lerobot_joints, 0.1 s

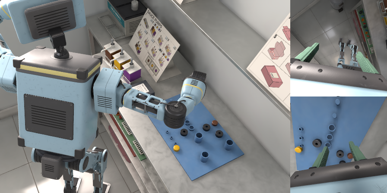R joints 108 111 -91 102 -89 82 -79, 264 -649 139, -1 0 -100, 94 -33 -1, 60. L joints 137 53 -70 119 122 -115 75, 357 243 408, 0 0 -100, 0 -100 0, 110. Torso joints 418. Base. Camera -948 -633 1578, 64 14 -76, 22 -97 1
{"right_j1.pos": 107.9, "right_j2.pos": 111.0, "right_j3.pos": -91.0, "right_j4.pos": 102.4, "right_j5.pos": -89.3, "right_j6.pos": 82.1, "right_j7.pos": -79.4, "right_grip.pos": 54, "left_j1.pos": 137.2, "left_j2.pos": 52.9, "left_j3.pos": -69.7, "left_j4.pos": 118.6, "left_j5.pos": 122.0, "left_j6.pos": -114.7, "left_j7.pos": 75.3, "left_grip.pos": 100, "t1.pos": 417.8, "forward.pos": 0.0, "left.pos": 0.0, "turn_left.pos": 0.0}

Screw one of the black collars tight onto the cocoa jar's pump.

{"right_j1.pos": 109.1, "right_j2.pos": 111.9, "right_j3.pos": -96.1, "right_j4.pos": 94.1, "right_j5.pos": -88.8, "right_j6.pos": 78.5, "right_j7.pos": -96.7, "right_grip.pos": 54, "left_j1.pos": 137.0, "left_j2.pos": 53.0, "left_j3.pos": -69.9, "left_j4.pos": 118.7, "left_j5.pos": 121.9, "left_j6.pos": -114.6, "left_j7.pos": 75.3, "left_grip.pos": 100, "t1.pos": 418.8, "forward.pos": 0.0, "left.pos": -0.1, "turn_left.pos": 0.0}
